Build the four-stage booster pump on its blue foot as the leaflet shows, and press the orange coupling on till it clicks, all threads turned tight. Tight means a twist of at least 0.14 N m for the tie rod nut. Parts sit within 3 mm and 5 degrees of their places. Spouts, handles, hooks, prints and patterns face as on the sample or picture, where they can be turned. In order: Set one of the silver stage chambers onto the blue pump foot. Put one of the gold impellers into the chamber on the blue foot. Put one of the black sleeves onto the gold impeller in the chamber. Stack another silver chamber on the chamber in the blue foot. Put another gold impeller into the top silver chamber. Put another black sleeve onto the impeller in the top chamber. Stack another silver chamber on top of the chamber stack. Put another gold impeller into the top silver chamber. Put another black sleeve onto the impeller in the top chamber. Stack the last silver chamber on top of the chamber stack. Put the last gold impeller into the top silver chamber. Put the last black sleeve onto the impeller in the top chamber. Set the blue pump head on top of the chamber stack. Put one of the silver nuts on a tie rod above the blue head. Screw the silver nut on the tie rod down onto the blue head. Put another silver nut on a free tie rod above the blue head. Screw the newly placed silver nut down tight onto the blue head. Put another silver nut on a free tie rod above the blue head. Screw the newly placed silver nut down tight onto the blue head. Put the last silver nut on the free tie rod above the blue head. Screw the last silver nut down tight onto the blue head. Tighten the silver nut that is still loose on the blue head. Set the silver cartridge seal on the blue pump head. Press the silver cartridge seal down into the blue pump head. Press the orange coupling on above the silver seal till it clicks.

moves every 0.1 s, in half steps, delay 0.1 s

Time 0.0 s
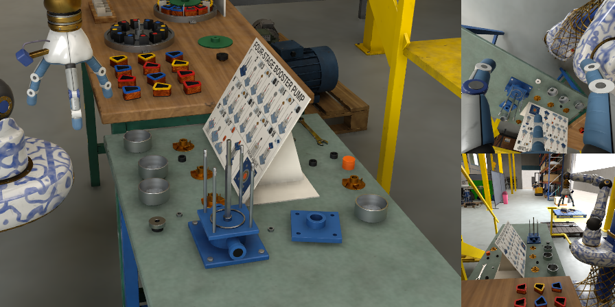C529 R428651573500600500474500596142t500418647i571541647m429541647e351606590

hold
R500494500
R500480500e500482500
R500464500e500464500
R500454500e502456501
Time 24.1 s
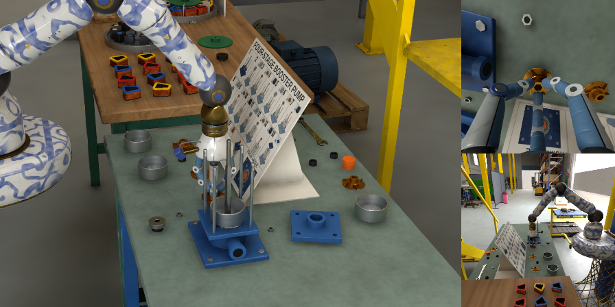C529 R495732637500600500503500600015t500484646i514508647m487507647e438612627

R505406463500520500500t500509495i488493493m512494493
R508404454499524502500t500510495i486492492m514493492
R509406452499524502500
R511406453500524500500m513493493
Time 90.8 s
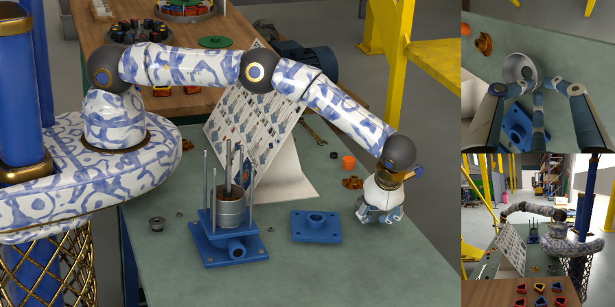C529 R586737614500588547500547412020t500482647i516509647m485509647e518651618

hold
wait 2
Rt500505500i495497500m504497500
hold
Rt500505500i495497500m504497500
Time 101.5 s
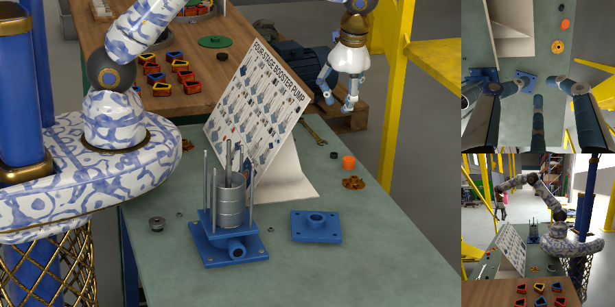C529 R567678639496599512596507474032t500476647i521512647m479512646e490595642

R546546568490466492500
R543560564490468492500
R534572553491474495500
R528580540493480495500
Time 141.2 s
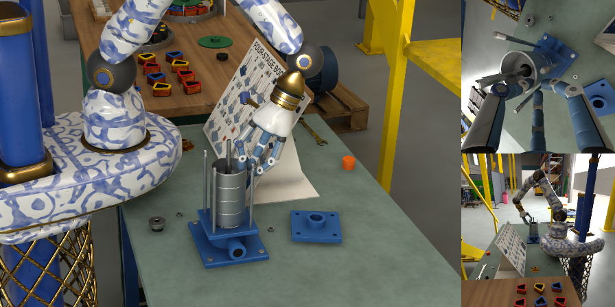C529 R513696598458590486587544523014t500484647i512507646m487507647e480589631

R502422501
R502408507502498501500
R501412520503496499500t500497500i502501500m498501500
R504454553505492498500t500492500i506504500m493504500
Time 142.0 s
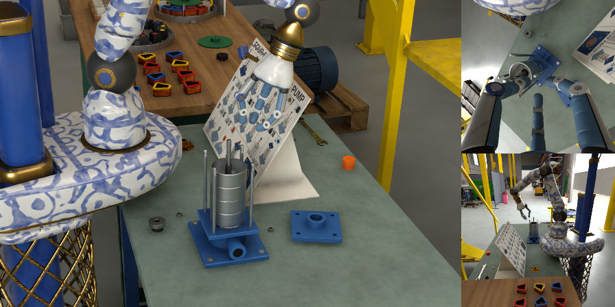C529 R515678615464592487586538533029t500477647i520511647m480511647e467582638

R508540594512486491500
R504540595510486491500
R497540597510484491500
R489540594510484491500
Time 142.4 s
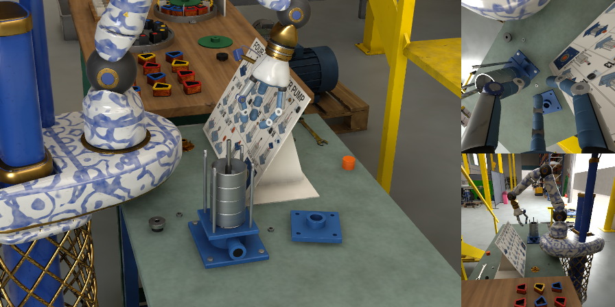C529 R517687636471595489584531545032t500476647i521512647m479512647e467582642

R483540594510484491500
R474540590508484490500
R466540588508484490500
R458538587508484490500
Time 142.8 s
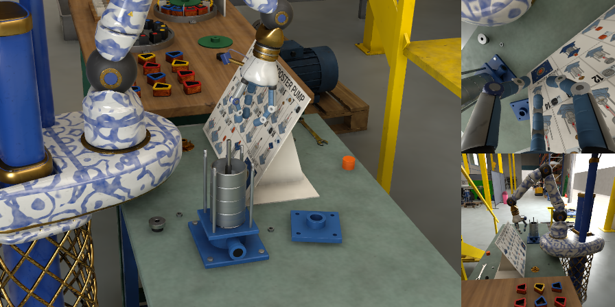C529 R513696657478597492579522557032t500476647i521512647m479512647e467582647

R451538582508486490500
R444536578508486490500
R439536574507484492500
R436536572507484492500
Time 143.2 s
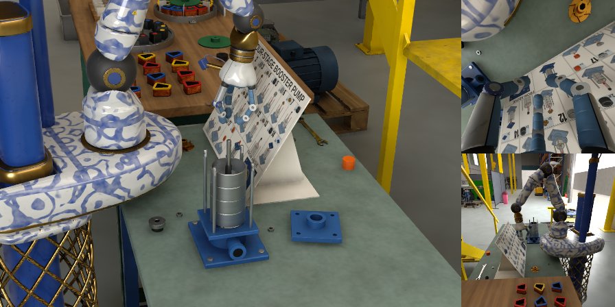C529 R503705676487599494573514567032t500476647i521512647m479512647e465582652

R434536572507486492500
R434534572505486491500
R434534570505486491500
R434536570505486493500
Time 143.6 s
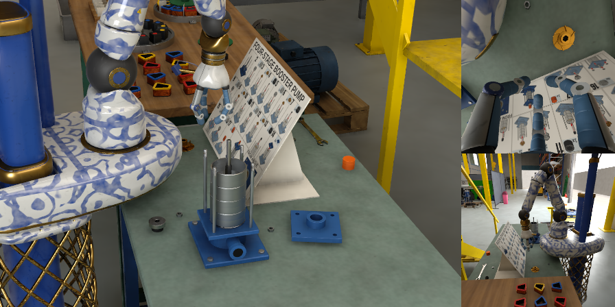C529 R489713692494600497565506576032t500476647i521512647m479512647e464583659

R438536567505486493500
R454542551504490495500
R470548530503494497500
R487542512
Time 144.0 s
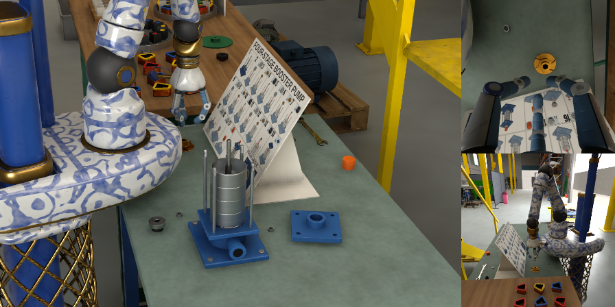C529 R476722706499600499558501582032t500476647i521512647m479512647e463587672

R497528503
R501512498
R501504498
R500500500
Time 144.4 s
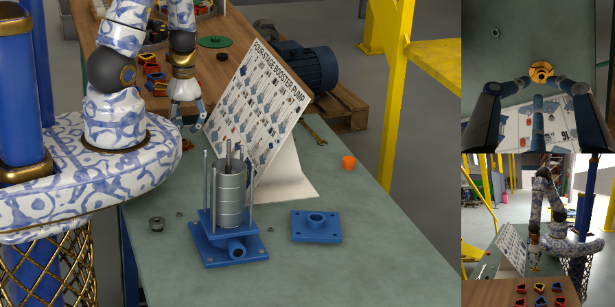C529 R474728708500600500557500582032t500476647i521512647m479512647e465590678

hold
hold
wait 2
R501510503
R500520506500502500500
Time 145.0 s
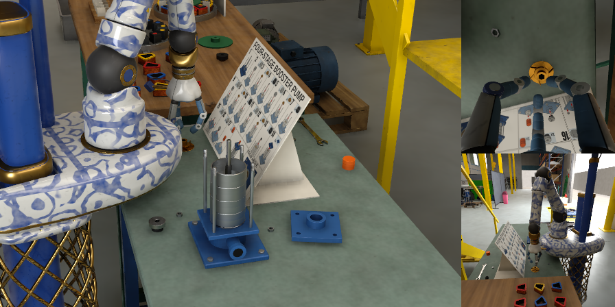C529 R474729708500600500557500582032t500476647i521512647m479512647e465590679

R499530508500506500500
R499536508
R500532506
R501520503
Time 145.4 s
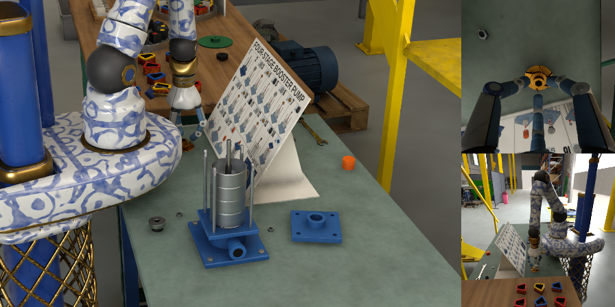C529 R474736710500600500559501581032t500476647i521512647m479512647e467595685

R500508500501502498500
R501502498
R500500500500500500500
R500500500
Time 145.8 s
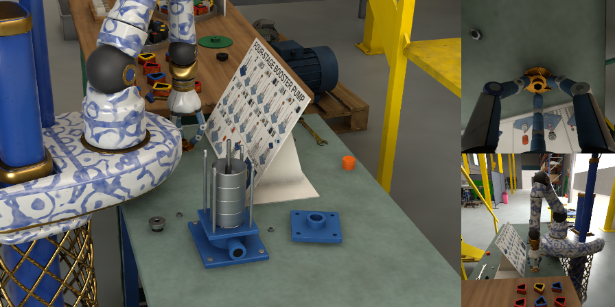C529 R474738710500600500560500580032t500476647i521512647m479512647e467597688

Rt500504500i497498500m502499500
Rt500506500i495497500m504498500
Rt500506500
Rt500506500i495497500m504497500
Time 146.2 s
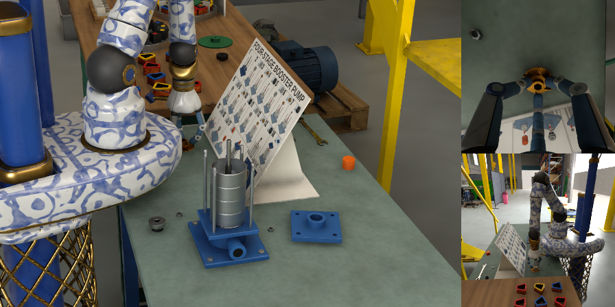C529 R474738710500600500559500580025t500481647i518510647m481511647e467597688

Rt500501500i497498500m504497500
Ri499499499m504497500
Rt500500499i500499499m505498500
Rt500506498i494496497m504498498
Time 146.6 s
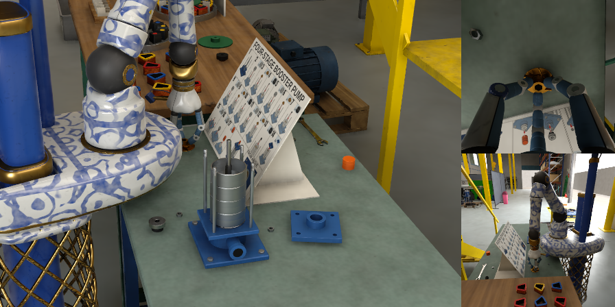C529 R474738710500600500559500580021t500482647i516510647m485508647e467597688

Rt500510496i489493495m508496495
Rt500511496i487493494m508495495
R500496500t500509496
R500484500i488492494
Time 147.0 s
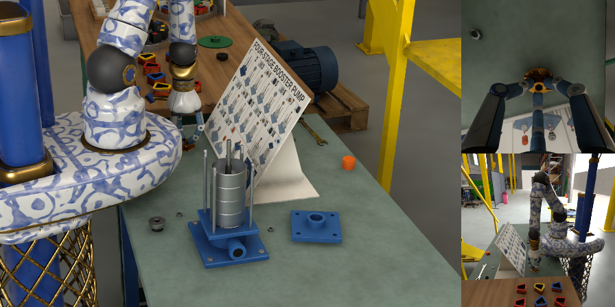C529 R474738710500600500559500580018t500484647i516510647m486508646e467597688

R501466498m509496495
R501440496
R501418492500504500500
R506406479500510500500
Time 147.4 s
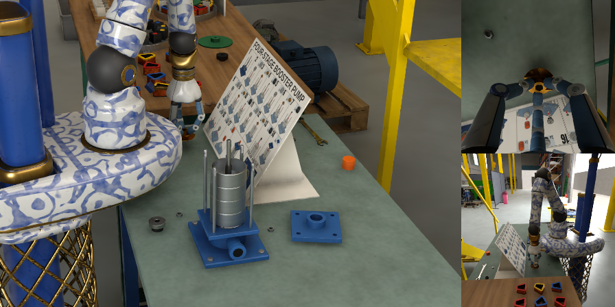C529 R474728709500600500560500580017t500484647i516510647m486507646e465592681

R509404463500516500500t500510496i486490493m510496495
R513410445499524502500t500511495i484490492m511495494
R516418433499530502500i484489491m512494494
R518424426497532501500
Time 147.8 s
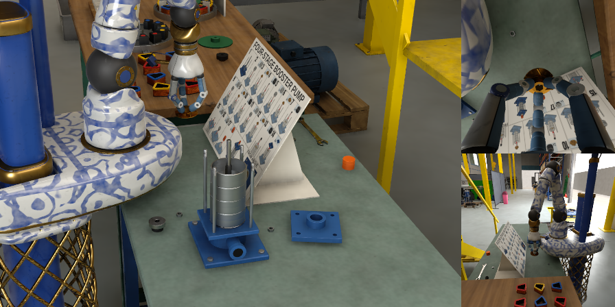C529 R476707700500600501571499571017t500485647i516509647m487508645e453580660

R520428422497534501500i484490491m511494494
R520428422500534500500
R520430420498534499500
R521432418497536501500
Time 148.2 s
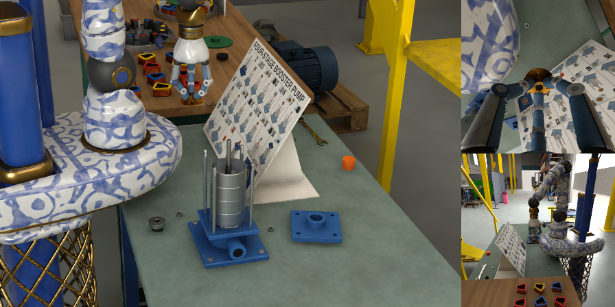C529 R480691683500600501586499551016t500485647i515507647m488509645e435577643

R524436417497538501500i484493492m509492495e430510475
R522442415497538501500
R522450415497538501500
R523456413498538499500
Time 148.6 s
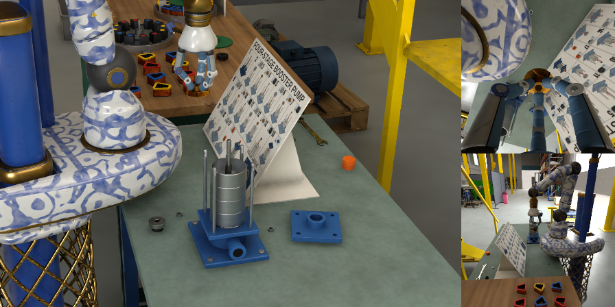C529 R485678664500600501597500525016t500485647i515507647m487508646e419579636

R523464413498540499500t501511495i484494492m510491494
R523470413496540501500
R525476413496538501500
R526484411498538499500
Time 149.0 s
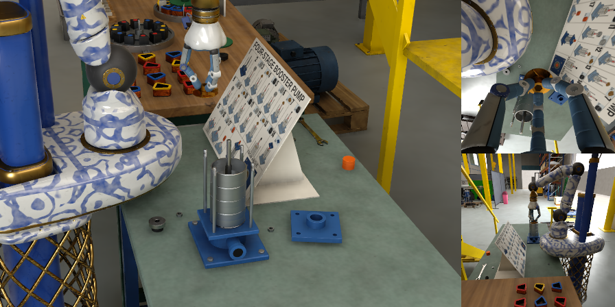C529 R490670645500600501600500496015t500485647i514508647m487508646e414581636

R522492410498538499500
R522496410497540501500
R524498411497540501500
R524500411496538501500
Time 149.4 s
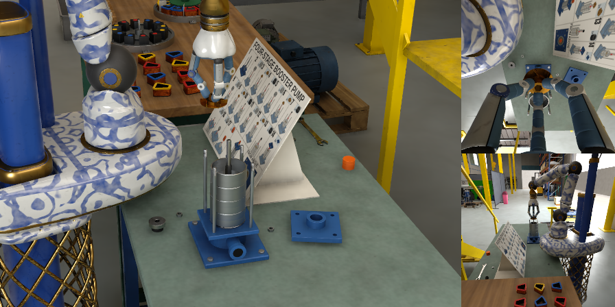C529 R494668626499600501594501467015t500485647i514508646m487508646e418579638

R523500413496538499500
R523500413498538499500
R523500413498538499500
R521502425498532499500
